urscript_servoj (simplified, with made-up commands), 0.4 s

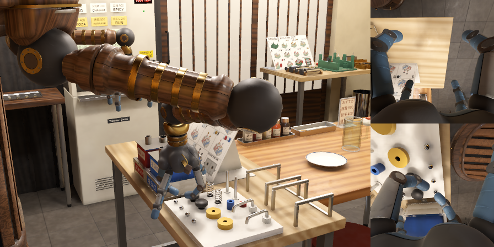R joints 44 81 -116 134 60 -76 -29, 447 -100 47, 7 5 -100, -57 82 0, 23, tips 0 -22 162, 146 0 158, 0 21 162, -145 0 158. L joints 93 87 -93 115 86 -88 -24, 498 570 194, 1 -1 -100, -70 71 -1, 176, tips 0 98 179, 97 0 179, 0 -98 179, -98 0 179. Torso joints 322. Base. Camera -26 -1191 639, 39 87 -29, 91 -42 -2
right: servoj([0.7618, 1.4141, -2.0285, 2.3399, 1.0540, -1.3229, -0.5037])
right: rq_move(225)
right: set_thumb([0.000, -0.022, 0.162])
right: set_index([0.146, 0.000, 0.158])
right: set_middle([0.000, 0.021, 0.162])
right: set_ring([-0.145, 0.000, 0.158])
left: servoj([1.6310, 1.5169, -1.6268, 2.0136, 1.5066, -1.5300, -0.4112])
left: rq_move(25)
left: set_thumb([0.000, 0.098, 0.179])
left: set_index([0.097, 0.000, 0.179])
left: set_middle([0.000, -0.098, 0.179])
left: set_ring([-0.098, 0.000, 0.179])
set_torso([0.322])
set_base([0.000, 0.000, 0.0000])

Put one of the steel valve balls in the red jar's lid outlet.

right: servoj([0.7595, 1.3992, -2.0471, 2.3251, 1.0328, -1.3153, -0.5063])
right: rq_move(223)
right: set_thumb([0.000, -0.022, 0.163])
right: set_index([0.145, 0.000, 0.157])
right: set_middle([0.000, 0.022, 0.163])
right: set_ring([-0.146, 0.000, 0.157])
left: set_index([0.098, 0.000, 0.179])
left: set_middle([0.001, -0.098, 0.179])
left: set_ring([-0.098, 0.001, 0.179])
set_base([0.000, 0.000, -0.0003])
